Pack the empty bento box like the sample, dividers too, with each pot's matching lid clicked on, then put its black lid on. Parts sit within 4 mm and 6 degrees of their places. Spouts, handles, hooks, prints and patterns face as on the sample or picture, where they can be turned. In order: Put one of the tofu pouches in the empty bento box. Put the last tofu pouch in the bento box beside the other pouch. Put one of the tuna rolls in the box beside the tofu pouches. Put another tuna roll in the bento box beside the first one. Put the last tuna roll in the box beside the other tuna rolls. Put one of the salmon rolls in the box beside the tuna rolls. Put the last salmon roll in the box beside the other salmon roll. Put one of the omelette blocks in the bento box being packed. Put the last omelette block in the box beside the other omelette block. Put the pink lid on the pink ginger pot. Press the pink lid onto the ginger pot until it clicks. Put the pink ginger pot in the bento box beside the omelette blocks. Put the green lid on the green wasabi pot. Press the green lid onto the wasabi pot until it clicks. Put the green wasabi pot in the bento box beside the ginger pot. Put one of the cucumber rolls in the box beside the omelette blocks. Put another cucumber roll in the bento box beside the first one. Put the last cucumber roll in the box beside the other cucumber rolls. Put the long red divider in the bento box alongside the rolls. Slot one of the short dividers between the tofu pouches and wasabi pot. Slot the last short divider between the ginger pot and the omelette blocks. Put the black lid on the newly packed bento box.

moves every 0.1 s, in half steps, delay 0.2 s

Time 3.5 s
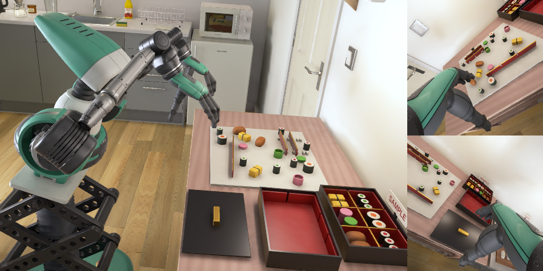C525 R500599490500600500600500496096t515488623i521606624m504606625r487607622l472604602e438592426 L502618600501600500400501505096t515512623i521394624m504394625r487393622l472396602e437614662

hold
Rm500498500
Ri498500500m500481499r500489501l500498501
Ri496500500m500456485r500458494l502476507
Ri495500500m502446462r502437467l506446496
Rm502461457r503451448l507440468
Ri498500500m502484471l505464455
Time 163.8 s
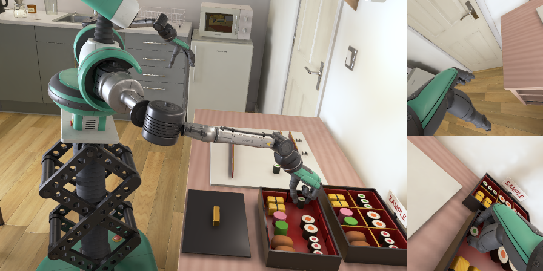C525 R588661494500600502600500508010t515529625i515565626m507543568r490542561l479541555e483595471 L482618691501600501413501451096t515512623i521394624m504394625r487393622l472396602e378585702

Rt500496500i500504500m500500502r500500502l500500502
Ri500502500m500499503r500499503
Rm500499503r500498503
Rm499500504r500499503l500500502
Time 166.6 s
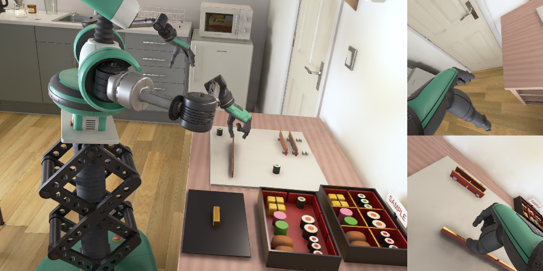C525 R543651584500600501600500495017t515524625i515569626m507543574r490540566l479539560e504597498 L482618691501600501413501451096t515512623i521394624m504394625r487393622l472396602e378585702

R454502596500504500500e519506599
R458506590500504500500e512512593
R465502573e505508577
R474504549e502506552
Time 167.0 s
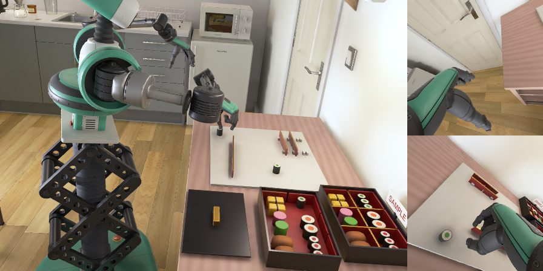C525 R533652605500600500600500492017t515524625i515569626m507543574r490540566l479539560e510599518 L482618691501600501413501451096t515512623i521394624m504394625r487393622l472396602e378585702

R487498528
hold
hold
hold
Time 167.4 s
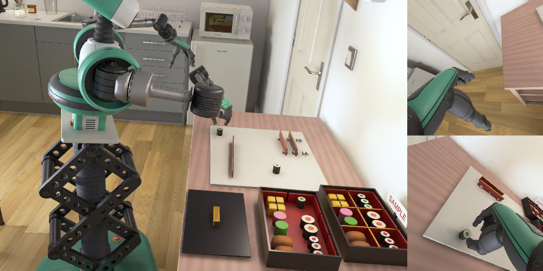C525 R529653614500600500600500491017t515524625i515569626m507543574r490540566l479539560e511600530 L482618691501600501413501451096t515512623i521394624m504394625r487393622l472396602e378585702

hold
R500518500500502500500t500497500i499503500
R500536500
R498540501i500502500
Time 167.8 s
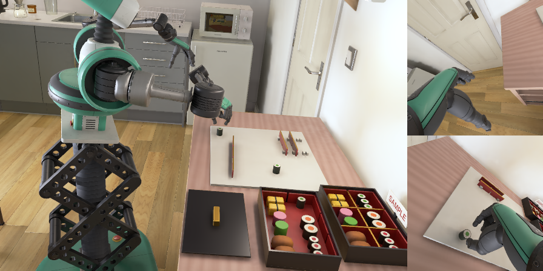C525 R529653614500600500600500491017t515524625i515569626m507543574r490540566l479539560e511600531 L482618691501600501413501451096t515512623i521394624m504394625r487393622l472396602e378585702

R500532500
R500520500
hold
hold
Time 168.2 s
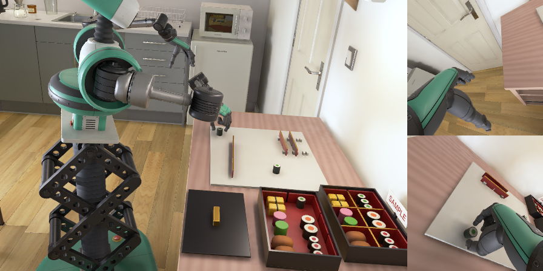C525 R529661614500600500600500490021t515522625i515572626m507543574r490540566l479539560e510604531 L482618691501600501413501451096t515512623i521394624m504394625r487393622l472396602e378585702

hold
Rt501507500i500495500
hold
Rt500506500i500494500
Rt500505500i500494500
Rt500505500i500494500
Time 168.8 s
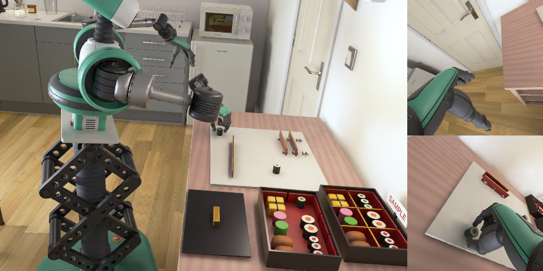C525 R529661614500600500600500490014t515527625i515568626m507543574r490540566l479539560e510604531 L482618691501600501413501451096t515512623i521394624m504394625r487393622l472396602e378585702

Rt500502499i500497499
Rt500504498i500495498m500500498r500500498l500501498
Rm500500497r500500497l500500497
R500490500t500507499i501494499m500500497
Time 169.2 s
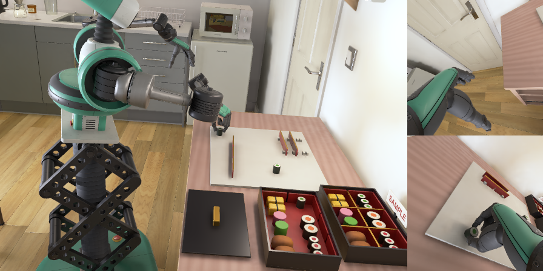C525 R529661614500600500600500490011t515529625i515565626m507543574r490540566l479539560e510604531 L482618691501600501413501451096t515512623i521394624m504394625r487393622l472396602e378585702

R499474498m500500497r500501498l500500498
R505456487
R515442466500504500500e505468467
R527448439500508500500m500500499r500500498l500501499e503470444
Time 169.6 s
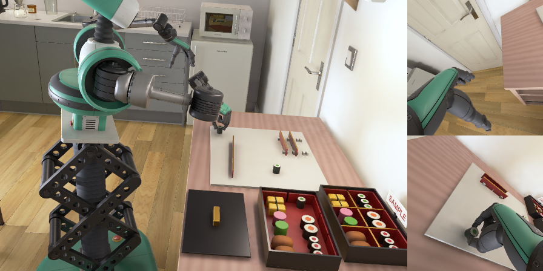C525 R529658614500600500600500490009t515530625i515564626m507544570r490541562l479539556e510603531 L482618691501600501413501451096t515512623i521394624m504394625r487393622l472396602e378585702

R539470414500510500500e495480423
R545492398498512501500e488494413
R546496395500512500500e482492414
R547500397500512500500e478492413
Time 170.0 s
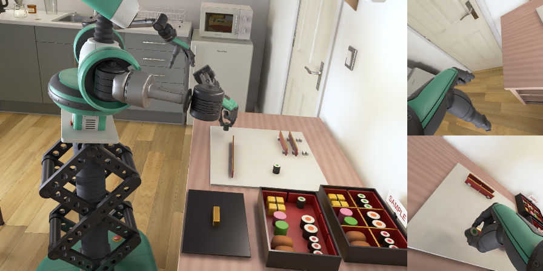C525 R535649600500600501599500485009t515530625i515564626m507544569r490541561l478540555e510598520 L482618691501600501413501451096t515512623i521394624m504394625r487393622l472396602e378585702

R547496397500512500500
R545498398498512501500
R545496398498512501500
R547496397500512500500
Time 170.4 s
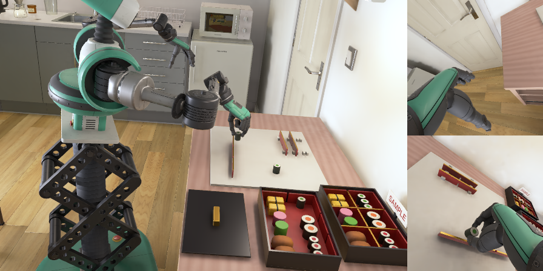C525 R545649578500600501597500476009t515530625i515564626m507544569r491541560l478540555e506597501 L482618691501600501413501451096t515512623i521394624m504394625r487393622l472396602e378585702

R546498395499512498500e459490435
R546498395499514498500e461486445
R547496397500514500500
R545498398500512500500
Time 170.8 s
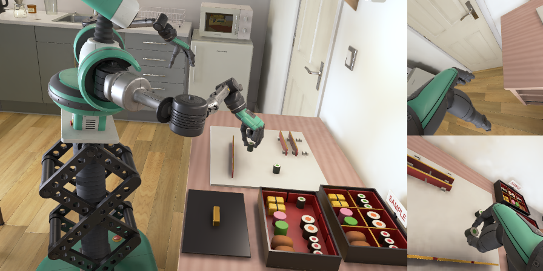C525 R555648556500600500595500468009t515530625i515564626m507544569r491541560l478540555e498596487 L482618691501600501413501451096t515512623i521394624m504394625r487393622l472396602e378585702

R545498398500512500500
R547496397500512500500
R547496397500512500500
R545498398497512499500
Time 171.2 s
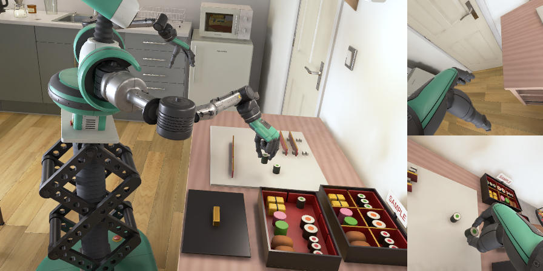C525 R565648535500600501591501459009t515530625i515564626m507544569r491541560l478540555e490594477 L482618691501600501413501451096t515512623i521394624m504394625r487393622l472396602e378584702

R545498398497512499500
R547496397499512498500
R547496397500512500500e492490493
R543496398500512500500
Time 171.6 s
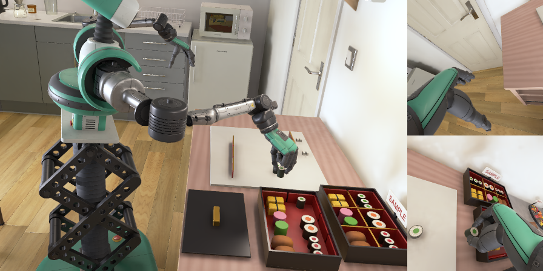C525 R575647513500600500587500451008t515530625i515564626m507544569r491541560l478540555e486594473 L482618691501600501413501451096t515512623i521394624m504394625r487393622l472396602e378584702

R542496406499512498500t502505499
R533498423499510498500
R524498447499506498500
R513498472499504498500
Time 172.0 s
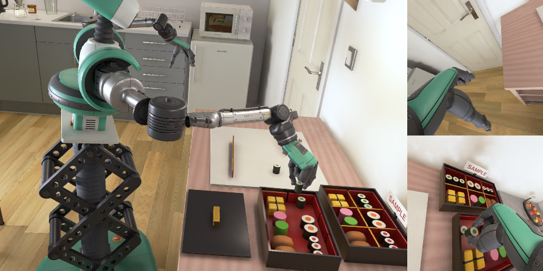C525 R585647492500600501583500444009t515530625i515564626m507544569r491541560l478540555e485593472 L482618691501600501413501451096t515512623i521394624m504394625r487393622l472396602e378585702

R506498489
hold
hold
hold
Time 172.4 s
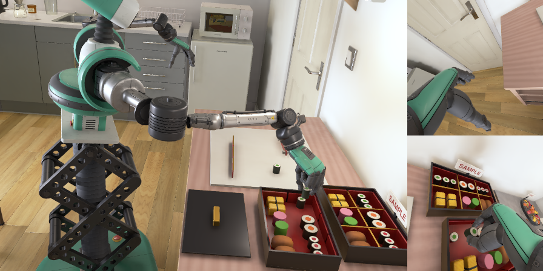C525 R587647487501600501581500442009t516530625i515563626m507544569r491541560l478540555e486593473 L482618691501600501413501451096t515512623i521394624m504394625r487393622l472396602e378585702

hold
R499518498502500499500
R499538498504500500500
R499556498t499505499
R500560500
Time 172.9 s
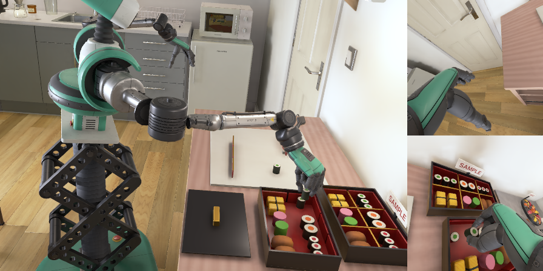C525 R587649487501600501581500442009t516530625i515563626m507544569r491541560l478540555e486593473 L482618691501600501413501451096t515512623i521394624m504394625r487393622l472396602e378585702

R500548500
R500530500
R500512500
R498504501
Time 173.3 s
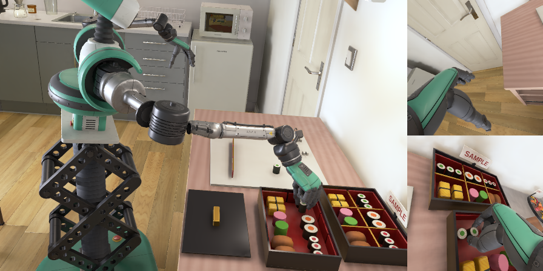C525 R587660487501600502581501442009t515530625i515563626m507544569r491541560l478540555e486596473 L482618691501600501413501451096t515512623i521394624m504394625r487393622l472396602e378585702

hold
hold
Rt501504499i500496499
Rt500501500i500499500
Rt500499500i500501500
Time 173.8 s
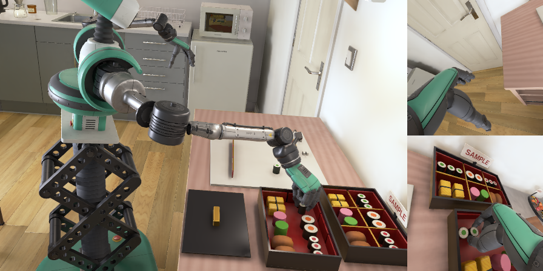C525 R587661487501600502581501442009t515530625i515563626m507544569r491541560l478540555e486596474 L482618691501600501413501451096t515512623i521394624m504394625r487393622l472396602e378585702

Rt500499500i500501500
Rt500498500i500502500
Rt500497500i500503500
Rt500495500i500505500m500500501r500500501l500500501
